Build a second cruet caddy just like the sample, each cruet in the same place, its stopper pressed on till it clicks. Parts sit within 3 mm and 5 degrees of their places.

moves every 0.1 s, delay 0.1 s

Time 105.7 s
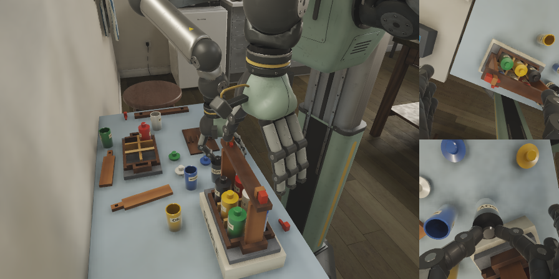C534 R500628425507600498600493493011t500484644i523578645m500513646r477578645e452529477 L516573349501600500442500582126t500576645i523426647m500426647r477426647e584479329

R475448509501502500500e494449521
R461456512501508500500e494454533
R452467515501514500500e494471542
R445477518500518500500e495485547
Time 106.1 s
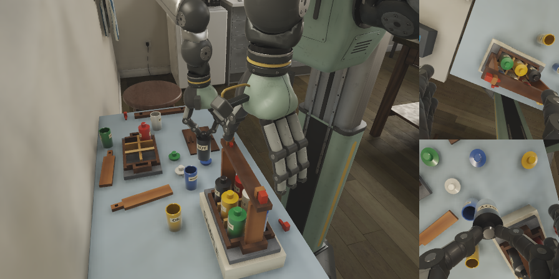C534 R485610429506600498598494482011t500484644i523578645m500513646r477578645e449512491 L516573349501600500442500582126t500576645i523426647m500426647r477426647e584479329

R443485520500519501500e497489544
R443490525501521501500e501484539
R445489527501522501500e503486536
R449489530500522500500e504493537
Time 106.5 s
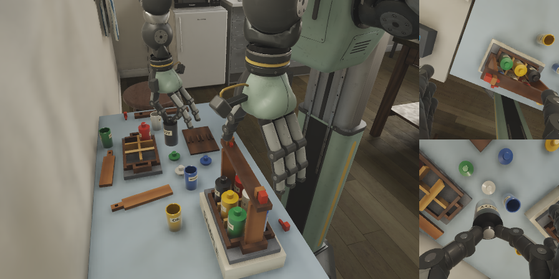C534 R460604439505600497588494453011t500484644i523578645m500513646r477578645e448506509 L516573349501600500442500582126t500576645i523426647m500426647r477426647e584479329

R450490535500523500500
R452490540500523501500
R455492543500523501500
R458498545500522500500
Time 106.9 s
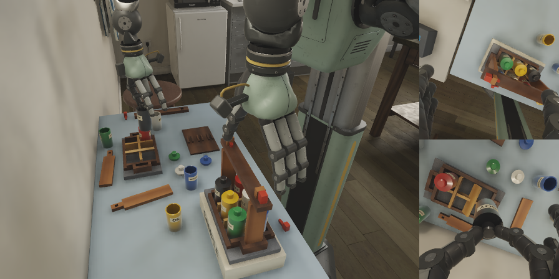C534 R439600455504600495566494426011t500484644i523578645m500513646r477578645e451507527 L516573349501600500442500582126t500576645i523426647m500426647r477426647e584479329

R461508543500521500500e507508526
R468526536501520501500
R476540526501518501500
R487543515500513500500
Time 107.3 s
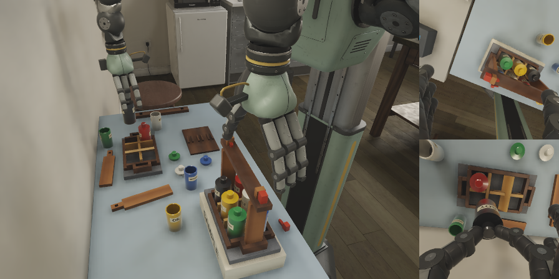C534 R424611471503600494541494409011t500484644i523578645m500513646r477578645e453513536 L516573350501600500442500582126t500576645i523426647m500426647r477426647e584479329

R495537507500509501500
R501526502500505501500
R502515500
R502506499
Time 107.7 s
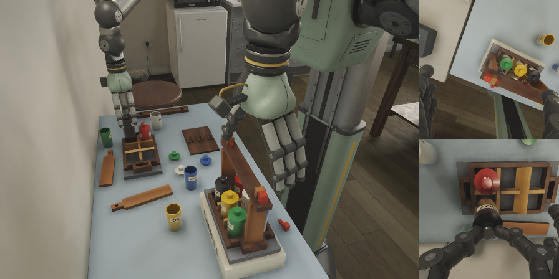C534 R422623473502600494533494406011t500484644i523578645m500513646r477578645e452519536 L516573350501600500442500582126t500576645i523426647m500426647r477426647e584479329

hold
R501499500
hold
hold
R501501501
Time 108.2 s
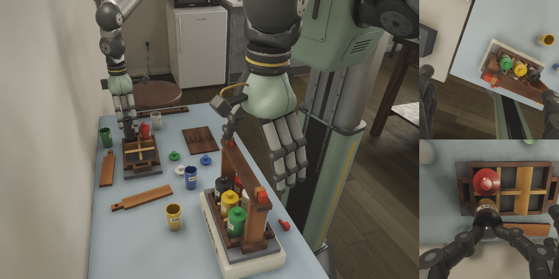C534 R422624473502600494533494406011t500484644i523578645m500513646r477578645e452519535 L516573349501600500442500582126t500576645i523426647m500426647r477426647e584479329

R501503501
R501505501
R501505500499500500500
R502504500
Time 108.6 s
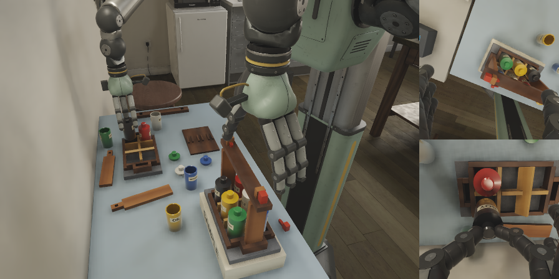C534 R422626473502600494533494406011t500484644i523578645m500513646r477578645e452520535 L516573350501600500442500582126t500576645i523426647m500426647r477426647e584479329

R501504500
R501504500
R501504500
R502504500
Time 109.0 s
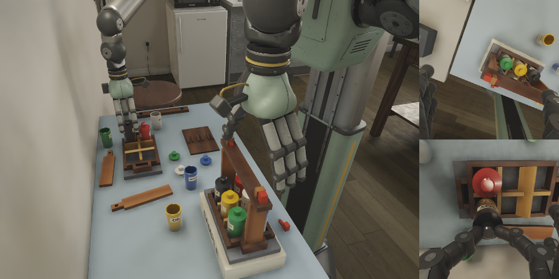C534 R422628473502600493533493406011t500484644i523578645m500513646r477578645e452522535 L516573350501600500442500582126t500576645i523426647m500426647r477426647e584479329

R502505500
R501505500
R501505500
R501504501
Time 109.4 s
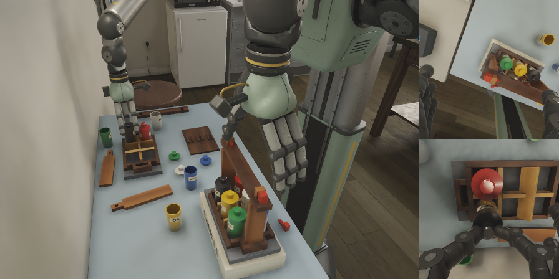C534 R422631473502600493533493406011t500484644i523578645m500513646r477578645e452523534 L516573350501600500442500582126t500576645i523426647m500426647r477426647e584479329

R501504501
R501504501
R501505500
R501504500
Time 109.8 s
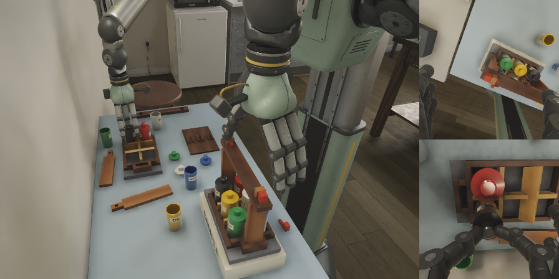C534 R423634473502600493533493406011t500484644i523578645m500513646r477578645e452524534 L516573350501600500442500582126t500576645i523426647m500426647r477426647e584479329

R501502500
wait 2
Rt500512495m500481492
Rt500501500m500498500
Rt500499500m500501500
hold
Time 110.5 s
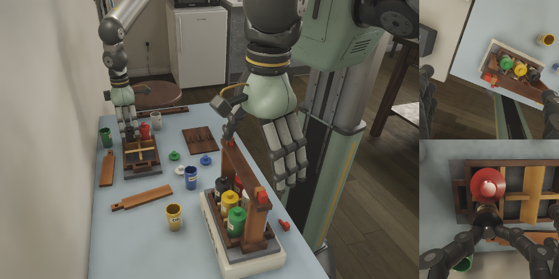C534 R423634473502600493533493406015t500482644i523578645m500515646r477578645e451524534 L516573349501600500442500582126t500576645i523426647m500426647r477426647e584479329

Rt500499499m500500499
hold
Rt500498500m500502500
Rt500498500m500502500
Rt500498500
Ri500506497m500502500r500506497
Ri500513493r500515492
Rt500499501i500514492r500517490
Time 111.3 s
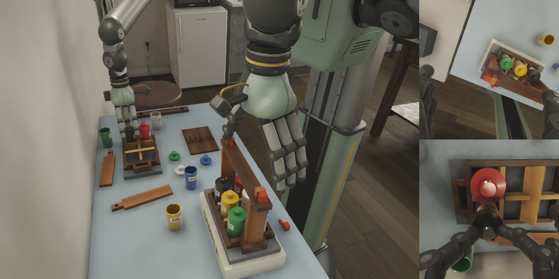C534 R422635473502600493533493406021t500480644i523583642m500518646r477584642e451524534 L516573350501600500442500582126t500576645i523426647m500426647r477426647e584479329

Ri500513492m500501500r500515490
Ri500511493r500511492
R501498500t500498500i500509494m500503500r500508494
R501492500t500496500i500506495m500504500
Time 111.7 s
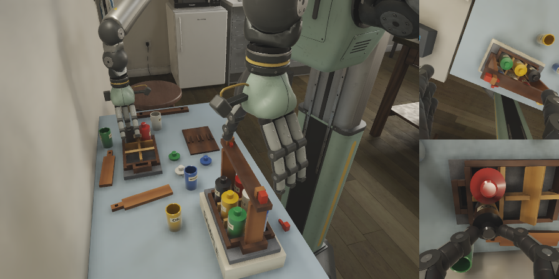C534 R423635473502600493533493406023t500479645i523599632m500519646r477601631e451524534 L516573349501600500442500582126t500576645i523426647m500426647r477426647e584479329

R502483500500499500500i500503497r500502498
R507471499500496500500i500503497
R516463497501493500500m500502500
R534465491501488500500i500503498r500502498
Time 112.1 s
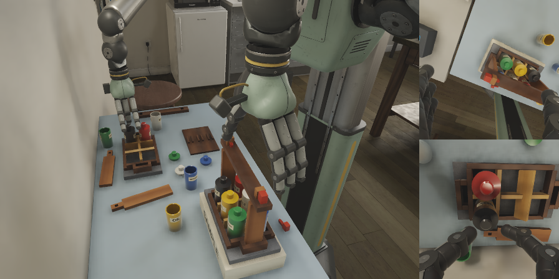C534 R425624472502600493538493408030t500475645i523600632m500523646r477600631e453520537 L516573350501600500442500582126t500576645i523426647m500426647r477426647e584479329

R551472486500483500500r500503497e502485502
R560484483500480500500i500503497
R562495483501479500500i500502498
R563502483501478500500
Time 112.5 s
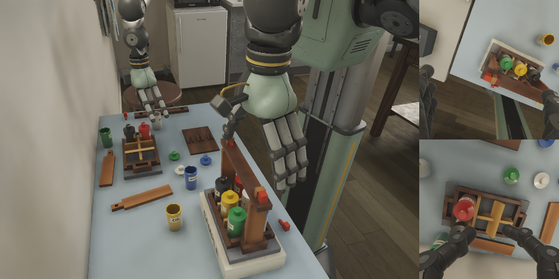C534 R449616465503600495563494422031t500475645i523602629m500524646r477600631e453516536 L516573350501600500442500582126t500576645i523426647m500426647r477426647e584479329

R563506482500478500500
R562511483500478499500e489504465
R562516484500478499500e489508455
R558525485500479499500
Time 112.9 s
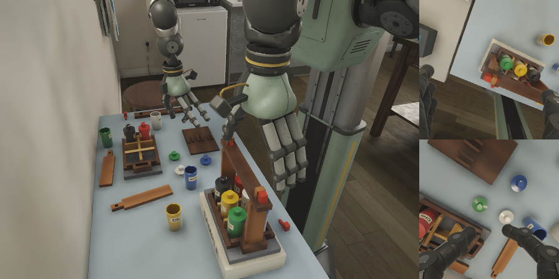C534 R479622457504600497587495451031t500475645i523603629m500524646r477600631e448518521 L516573349501600500442500582126t500576645i523426647m500426647r477426647e584479329

R550533486500482499500
R535536491500486500500
R519534496499491500500
R508526499499495499500
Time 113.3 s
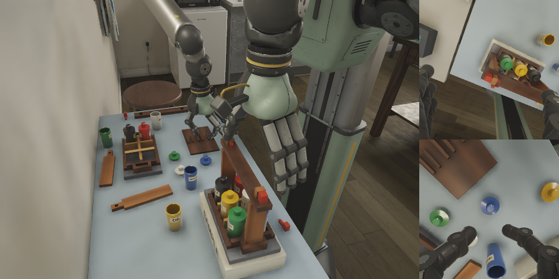C534 R492636453505600498594495467031t500475645i523603629m500524646r477600631e447530505 L516573349501600500442500582126t500576645i523426647m500426647r477426647e584479329

R502517501
R500508502
hold
hold
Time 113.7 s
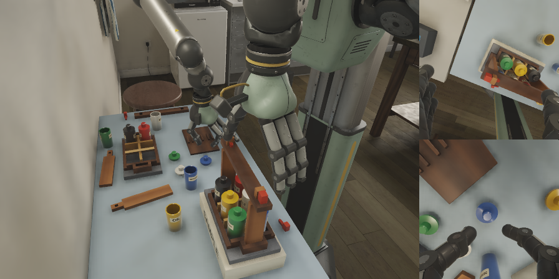C534 R492641454506600498595494468031t500475645i523603629m500524646r477600631e447534505 L516573349501600500442500582126t500576645i523426647m500426647r477426647e584479329

hold
hold
R501512499e501506495
R501524498e502514493
